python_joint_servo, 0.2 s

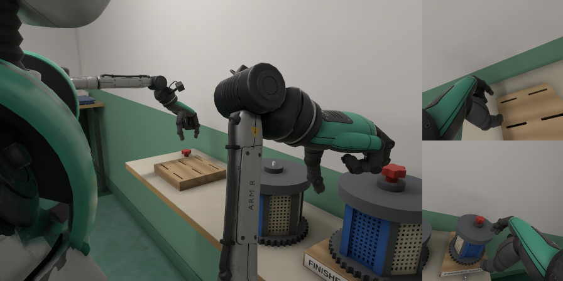R joints 38 11 -17 139 -3 -104 38, 504 -141 241, 43 15 -89, 88 -28 38, 69, tips 15 5 125, 23 89 126, 6 89 126, -10 40 66, -21 39 59. L joints -23 93 29 78 99 -52 12, 523 579 119, 1 -23 -97, -94 -34 7, 32, tips 15 -15 124, 15 -79 125, 6 -44 75, -10 -40 66, -21 -39 60. Torso joints 192. Base. Camera 153 -441 413, 39 88 -28, 91 -41 -1
right.servo_j([0.659, 0.200, -0.302, 2.433, -0.057, -1.821, 0.668])
right.gripper.move(0.069)
right.move_thumb(0.015, 0.005, 0.125)
right.move_index(0.023, 0.089, 0.126)
right.move_middle(0.006, 0.089, 0.126)
right.move_ring(-0.010, 0.040, 0.066)
right.move_little(-0.021, 0.039, 0.059)
left.servo_j([-0.394, 1.619, 0.509, 1.363, 1.727, -0.904, 0.207])
left.gripper.move(0.032)
left.move_thumb(0.015, -0.015, 0.124)
left.move_index(0.015, -0.079, 0.125)
left.move_middle(0.006, -0.044, 0.075)
left.move_ring(-0.010, -0.040, 0.066)
left.move_little(-0.021, -0.039, 0.060)
torso.move(0.192)
base.move(0.000, 0.000, 0.000)

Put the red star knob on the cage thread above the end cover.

right.servo_j([0.631, 0.222, -0.456, 2.441, -0.066, -1.679, 0.734])
right.move_thumb(0.015, 0.004, 0.125)
left.servo_j([-0.585, 1.778, 0.466, 1.164, 1.863, -0.729, 0.117])
left.move_index(0.015, -0.079, 0.126)
left.move_ring(-0.010, -0.041, 0.066)
